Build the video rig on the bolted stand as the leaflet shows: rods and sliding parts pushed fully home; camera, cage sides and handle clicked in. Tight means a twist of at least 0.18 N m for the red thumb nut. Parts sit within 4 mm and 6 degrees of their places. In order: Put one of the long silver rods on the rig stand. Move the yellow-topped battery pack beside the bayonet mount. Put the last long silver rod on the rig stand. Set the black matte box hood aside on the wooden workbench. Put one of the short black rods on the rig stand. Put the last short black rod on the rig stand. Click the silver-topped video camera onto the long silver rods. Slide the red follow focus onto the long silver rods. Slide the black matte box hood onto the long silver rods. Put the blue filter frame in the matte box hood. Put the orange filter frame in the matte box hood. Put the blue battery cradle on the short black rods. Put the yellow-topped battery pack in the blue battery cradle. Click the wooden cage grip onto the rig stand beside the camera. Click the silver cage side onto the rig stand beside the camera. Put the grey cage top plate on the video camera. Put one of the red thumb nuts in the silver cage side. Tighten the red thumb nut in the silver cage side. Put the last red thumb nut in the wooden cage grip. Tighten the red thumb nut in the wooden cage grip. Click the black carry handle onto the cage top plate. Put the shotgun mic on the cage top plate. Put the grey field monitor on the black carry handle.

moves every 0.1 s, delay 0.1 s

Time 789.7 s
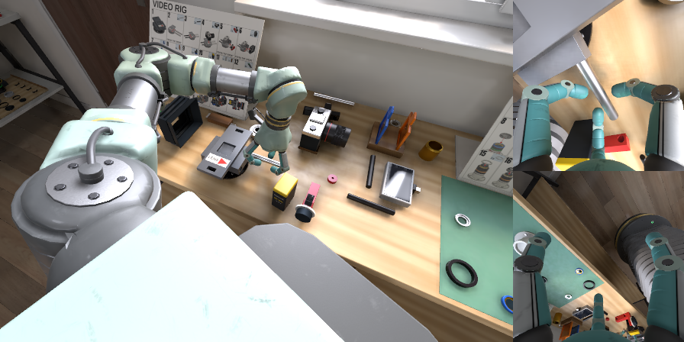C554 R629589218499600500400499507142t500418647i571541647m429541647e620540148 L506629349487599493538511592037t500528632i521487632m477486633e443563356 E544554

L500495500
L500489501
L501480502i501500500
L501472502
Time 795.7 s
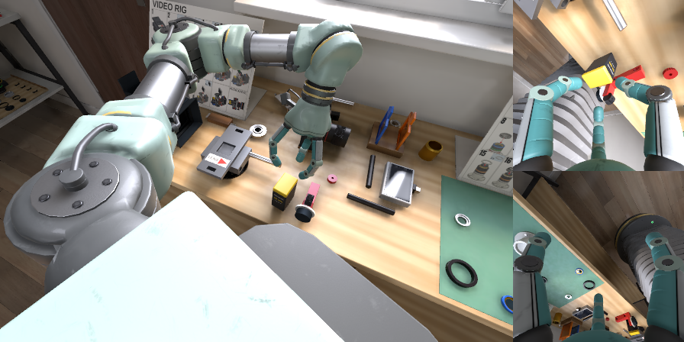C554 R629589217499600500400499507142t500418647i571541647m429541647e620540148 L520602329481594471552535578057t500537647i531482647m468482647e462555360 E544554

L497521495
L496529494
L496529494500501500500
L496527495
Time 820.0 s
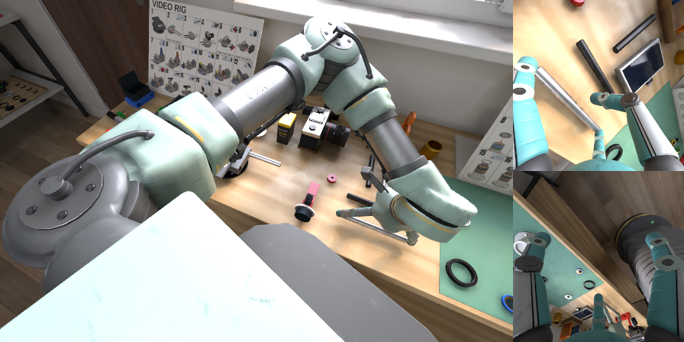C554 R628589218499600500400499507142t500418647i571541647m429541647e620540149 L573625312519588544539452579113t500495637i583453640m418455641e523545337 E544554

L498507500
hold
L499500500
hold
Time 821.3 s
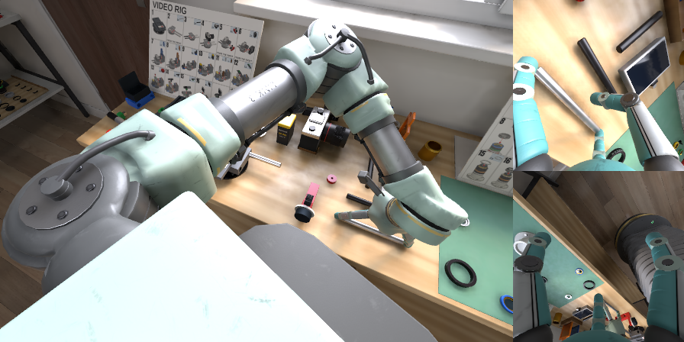C554 R628589218499600500400499507142t500418647i571541647m429541647e620540149 L573628312519588544539452579113t500495637i583453640m418455641e524545337 E544554

Li508495494m488493490
Li503498498m495496496
Li499500501m502500501
Li497501502m505502504
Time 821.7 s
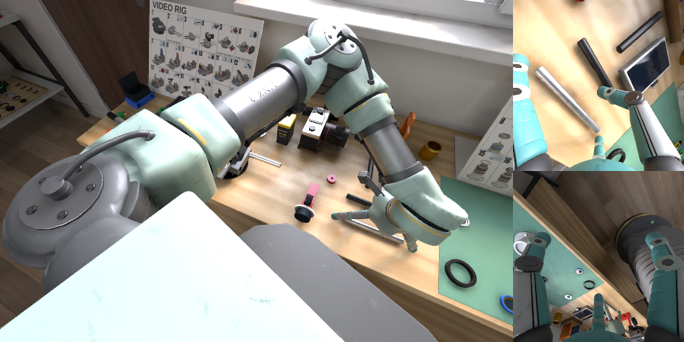C554 R628589218499600500400499507142t500418647i571541647m429541647e620540149 L573628312519588544539452579126t500506645i589450635m408449633e524545337 E544554

Lm505502504
Lt500499500
hold
hold
L498494497
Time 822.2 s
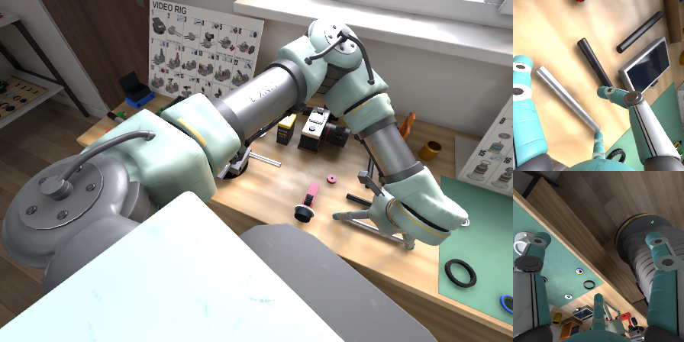C554 R628589218499600500400499507142t500418647i571541647m429541647e620540149 L573628312519588544539452579120t500506645i586451637m414451637e524545337 E544554

L496487494
L494478490
L493473487
L492472486
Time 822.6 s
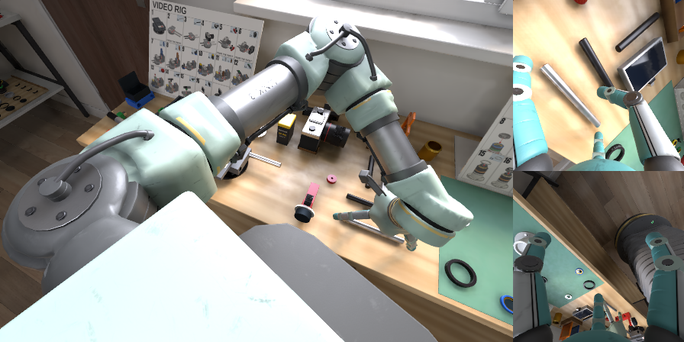C554 R628589218499600500400499507142t500418647i571541647m429541647e620540148 L572625310519588544539452579120t500506645i586451637m414451638e524543336 E544554

L493476488
L495484492
hold
hold
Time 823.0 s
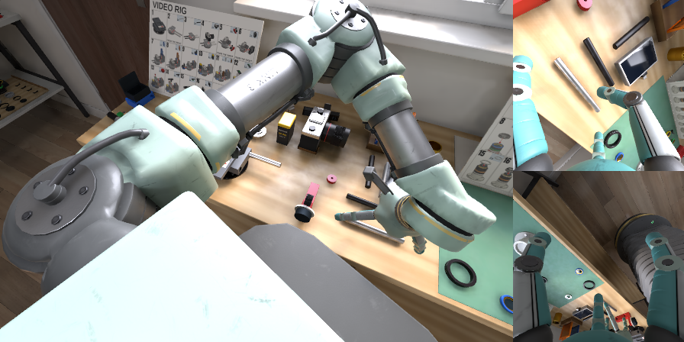C554 R628589218499600500400499507142t500418647i571541647m429541647e620540149 L570617306519588544539452579120t500506645i586451637m414451638e525537335 E544554

hold
hold
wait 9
R495501505500498499500t500508500i493496500m507496500 L497485501498498500500
R491503511500495499500t500512500i490494500m510494500 L493473504496496500500
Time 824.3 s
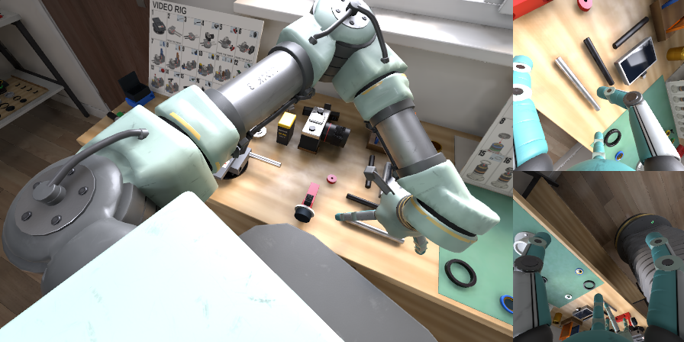C554 R628589218499600500400499507142t500418647i571541647m429541647e620540149 L570616306519588544539452579120t500506645i586451637m414451638e525537335 E544554

R486505518500492500500t500511500i490494500m510494500 L478468513493493500500
R483507523500491500500t500508499i491495499m509495499 L462474524492492499500
R481509527500489500500t500506500i491495500m509495500 L449480531491491500500
R479510530500488500500t500505500i491495500m509495500 L444482534490491500500
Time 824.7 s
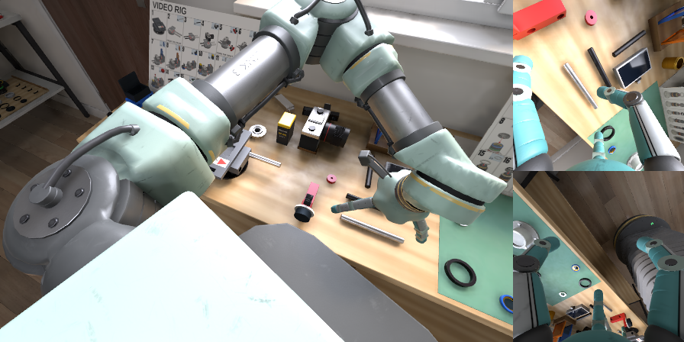C554 R625592223500600500400500499120t500431647i559534647m441534647e622539154 L564608310517590539533457584120t500506645i586451637m414451638e516532342 E544554

R478510531500487500500t500506500i490494500m510494500 L443483534490491500500
R478511531501486500500t500507500i490494500m510494500 L443484534490491500500
R478511530501486500500t500508500i490494500m510494500 L444484534491491501500
R478511530501487500500t500508500i490494498m510494498 L444484533491490502500
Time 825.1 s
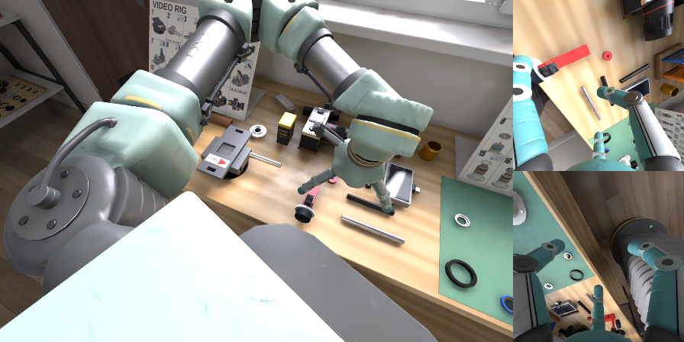C554 R618596233500600500401500484097t500439647i547527647m453527647e627539164 L545602321513595530523468592120t500506645i586451637m414451638e491531354 E544554

R478510531500487500500t500508500i490494494m510494494 L444484533491490502500
R478510531500487500500t500508500i490494490m510494490 L443485534491490502500
R478511531500487500500t500509500i489494488m511494488 L443485534491491502500e416500497
R478511531500487500500t500511495i490494492m510494492e505501542 L443485534492491502500
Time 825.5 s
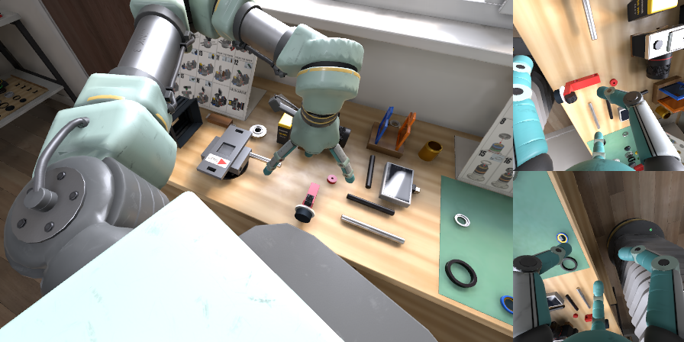C554 R611600244500600500405500468070t500449647i534519641m466519641e630541177 L525597333509598520513479597120t500506645i586451637m414451638e462531359 E544554

R479511531500487500500t500512491i496498495m504498495e504502541 L443486534492490502500
R479510530501487500500t500511488i497499498m503499498 L443487534492490503500
R479511530501487500500t500512490i497499499m503499499 L443488534492490503500
R479511530501486500500t500509495i499500500m501500500 L445489532492490503500
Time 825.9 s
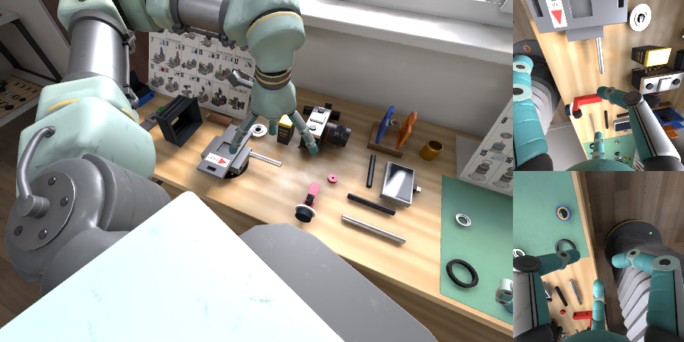C554 R603603255500600500412500453048t500464638i526515633m474515633e632541191 L505592345505599511502489599120t500506645i586451637m414451638e434531354 E544554

R479511531500486500500t500504502i494496498m506496498 L452490528493491503500
R479511530500487500500t500494504i499499500m501499500 L461492523494493503500
R479511530500487500500t500499498 L476495514
R480511530501487500500t500502496 L489497506
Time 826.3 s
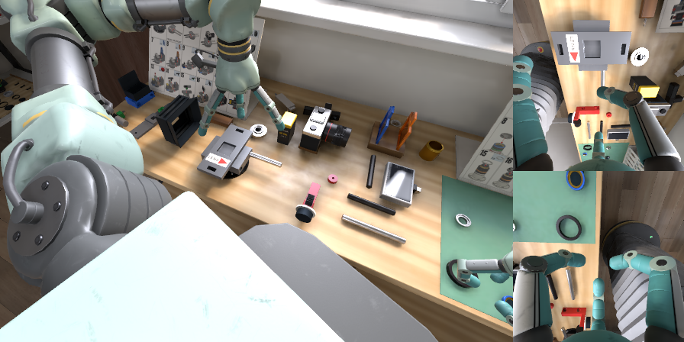C554 R596608266500600499421500439038t500470636i522513632m478513632e631543206 L488588355501600501491499600120t500506645i586451637m414451638e418536347 E544554

R479511530501487500500
R479512529501487500500t500504499
R479511529500487500500t500502500
R479511530500486500500
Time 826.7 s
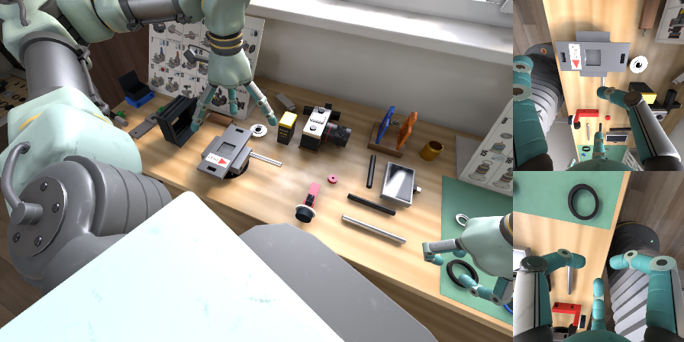C554 R589612277500600500431500427038t500472632i523513632m477513632e628545220 L485588357500600500490500599120t500506645i586451637m414451638e416536346 E544554

R479511530500487500500
R480511529501487500500
R481510528501488500500
R482509526501488500500 L500498498
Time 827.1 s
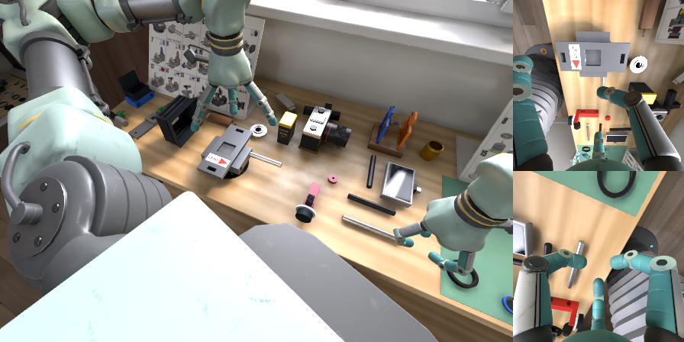C554 R581616288500600499444499417037t500473632i523513632m477513632e623547233 L485588357500600500490500599120t500506645i586451637m414451638e416536346 E544554

R485507521500490500500
R488506516500492500500
R493503509
R496501504
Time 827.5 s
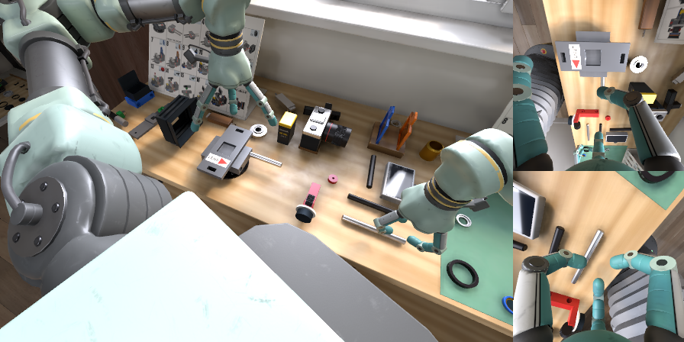C554 R576620296500600499455499410037t500473632i523513632m477513632e618549242 L485588356500600500490500599120t500506645i586451637m414451638e416536346 E544554

hold
hold
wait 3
R501499497 L501498498
R502499497
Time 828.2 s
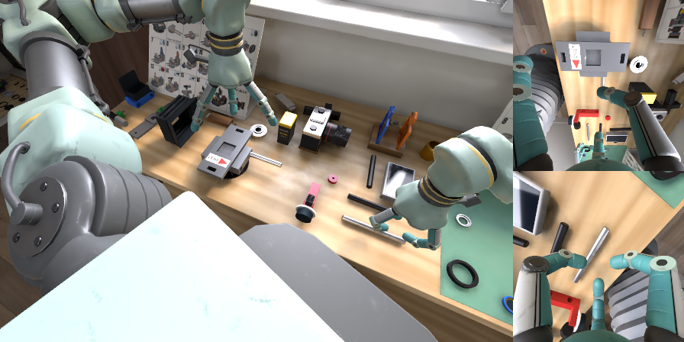C554 R575620298500600499457499410037t500473632i523513632m477513632e617549243 L485588356500600500490500599120t500506645i586451637m414451638e416536346 E544554

hold
hold
hold
R501510500501500500500
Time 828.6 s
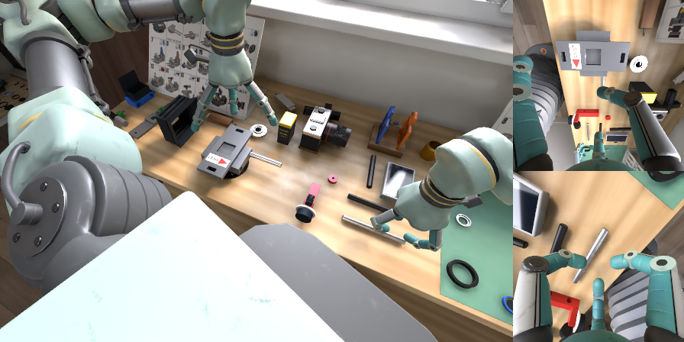C554 R575620297500600499457499410037t500473632i523513632m477513632e617549242 L485588356500600500490500599120t500506645i586451637m414451638e416536346 E544554

R502521500
R502529500
R502529500
R501527500
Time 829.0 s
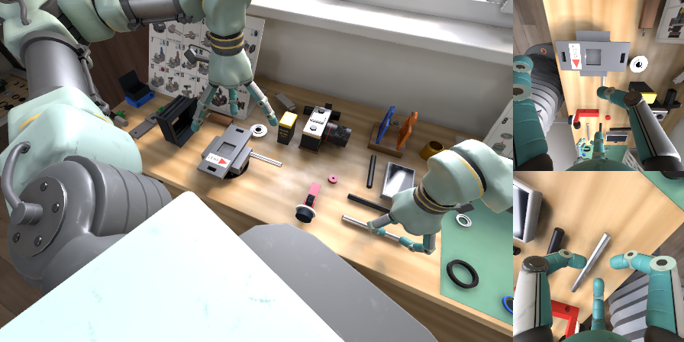C554 R576628298500600500457500410037t500473632i523513632m477513632e617553242 L485588356500600500490500599120t500506645i586451637m414451638e416536346 E544554

R501523499
R500515499
hold
hold
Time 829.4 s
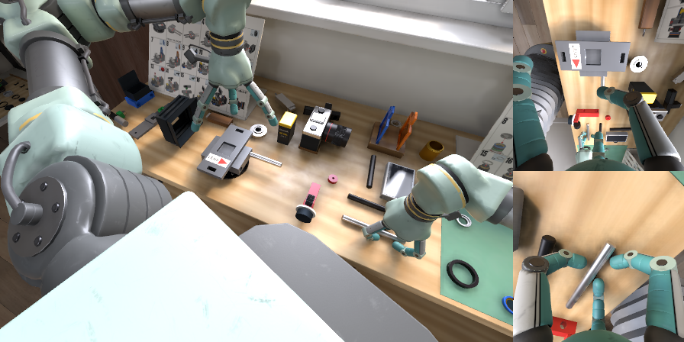C554 R576635298500600500457500410037t500473632i523513632m477513632e616559242 L485588356500600500490500599120t500506645i586451637m414451638e416536346 E544554

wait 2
Rt500505500i496498500m504498500
hold
Ri496498500m504498500
Rt500503500i496497500m504498500
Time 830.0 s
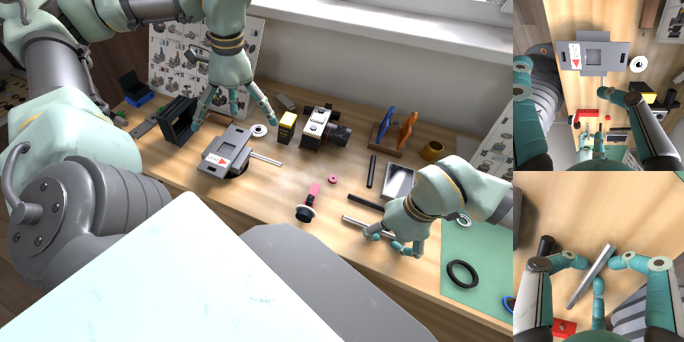C554 R576636298500600500457500410030t500477632i520512632m480512632e616560242 L485588356500600500490500599120t500506645i586451637m414451638e416536346 E544554

Rt500503500i496497500m504497500
Rt500503500i496498500m504497500
Rt500503500i496498500m504497500
Rt500499500i496498500m504498500
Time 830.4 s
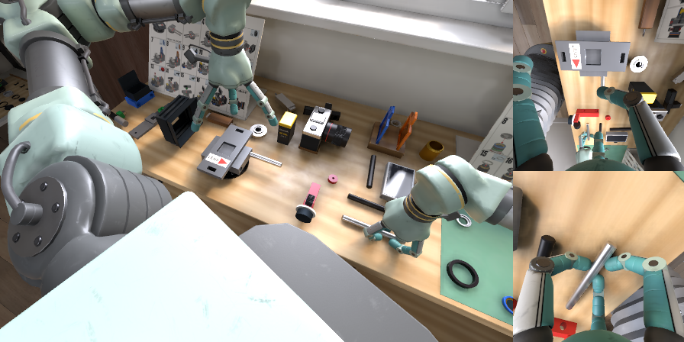C554 R576636298500600500457500410022t500480633i516509632m484509633e616560242 L485588356500600500490500599120t500506645i586451637m414451638e416536346 E544554

Ri500499500m504497500
Ri501500500m504497500
Rm504497500
Rm505497500
